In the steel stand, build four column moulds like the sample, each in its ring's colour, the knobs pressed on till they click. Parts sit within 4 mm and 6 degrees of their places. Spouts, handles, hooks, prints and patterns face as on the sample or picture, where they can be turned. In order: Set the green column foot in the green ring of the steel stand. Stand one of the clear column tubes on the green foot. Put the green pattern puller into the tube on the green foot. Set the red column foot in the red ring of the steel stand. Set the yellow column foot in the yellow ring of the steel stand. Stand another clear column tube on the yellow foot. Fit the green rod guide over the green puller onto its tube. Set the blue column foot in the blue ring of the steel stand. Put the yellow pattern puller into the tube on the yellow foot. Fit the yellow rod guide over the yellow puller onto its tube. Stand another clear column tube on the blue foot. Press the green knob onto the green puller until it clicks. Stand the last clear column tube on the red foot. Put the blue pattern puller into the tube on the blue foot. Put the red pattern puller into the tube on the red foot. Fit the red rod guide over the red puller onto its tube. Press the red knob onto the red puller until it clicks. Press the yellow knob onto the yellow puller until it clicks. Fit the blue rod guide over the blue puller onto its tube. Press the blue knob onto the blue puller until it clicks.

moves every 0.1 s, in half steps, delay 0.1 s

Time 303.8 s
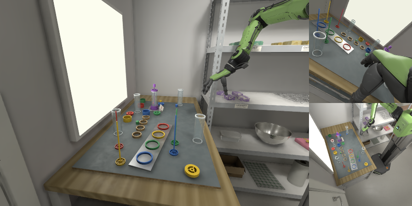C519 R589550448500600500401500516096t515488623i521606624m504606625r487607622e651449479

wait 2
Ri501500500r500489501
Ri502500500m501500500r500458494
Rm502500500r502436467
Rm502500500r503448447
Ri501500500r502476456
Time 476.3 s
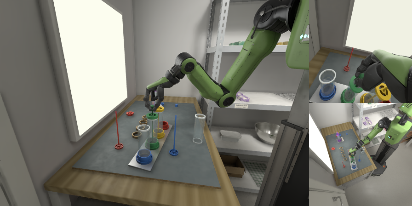C519 R498552387486597479411497546008t517536623i524552623m504566625r490543555e583546414

Rt499487501i502517501m501511500r500498505
Rt499488501i500518501m501509500r500499506
Rt499490501m501504500r500499507
Ri498506501m501498500r500499506
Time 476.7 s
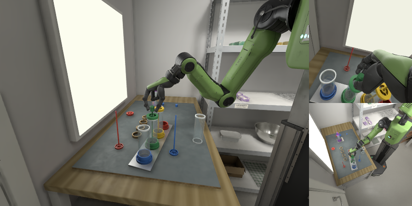C519 R499552387486597479411497546032t516525624i525569624m506575625r490541560e583546414

R500498500t499497500i499502501m501498500
R500498502500502500500t499490500i499509501m500507500r500499503
R501496506t499489500i500510500m500510500
R501480506500504500500t500491500
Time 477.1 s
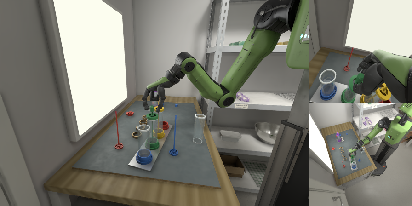C519 R499551387486597479412497547044t515517624i524577626m506577626r490540565e583545415

R502462502500504500500i500504500
R504454499504498501500
R510458500512490500500
R520466502516484499500
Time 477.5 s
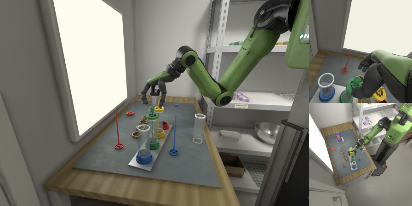C519 R499543388486597482412496547057t515511624i524583625m506583625r490540566e578544414

R530480504516480499500
R526492503512486500500
hold
R502500498
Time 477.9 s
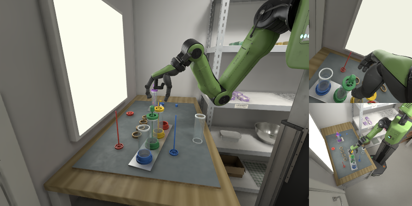C519 R505540389487599490407491536057t515511624i524583626m506583625r490540566e579544416

R498500498500500500500
hold
hold
B498500503
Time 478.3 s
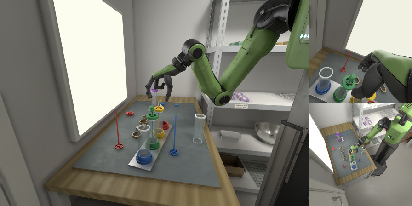C519 R504540389487599490407491536057t515511624i524583626m506583625r490540566e579544415

B490500514
B477499532
B465498548
B458498556
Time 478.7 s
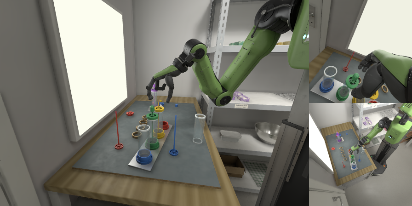C519 R508540382488599489405492529057t515511624i524583626m506583625r490540566e583544413

R506496499 B458498554
B464499547
B476499533
R494504501 B489500514
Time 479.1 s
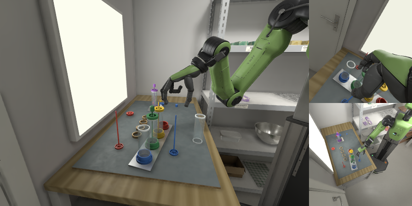C519 R523539368489599487401491514057t515511624i524583626m506583625r490540566e590544410

B490500493
B477500475
R505498505 B462501463
B454502456
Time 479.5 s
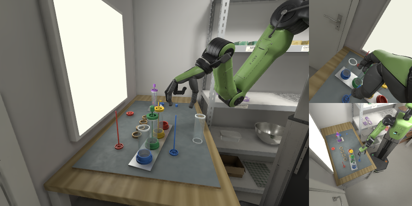C519 R528541375490599488402492517057t515511624i524583626m506583625r490540566e601544419

B455502458
B464501469
B481500484
R487506491
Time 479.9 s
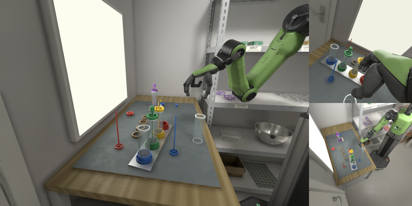C519 R549539399487599489405491529057t515511624i524583626m506583625r490540566e621544431

hold
R494502499
hold
hold
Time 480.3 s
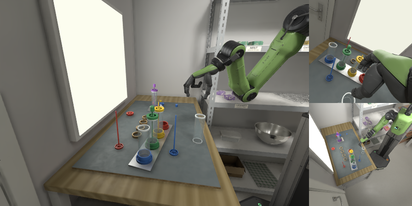C519 R547540398488599489405492529057t515511624i524583626m506583625r490540566e620544431

hold
hold
hold
hold
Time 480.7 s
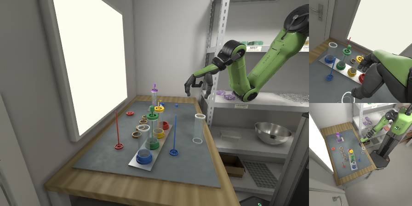C519 R547540398488599489405491529057t515511624i524583626m506583625r490540566e620544431

R504506501500498498500
R514542501508490491500
R522582501513482484500
R524592501515478485500
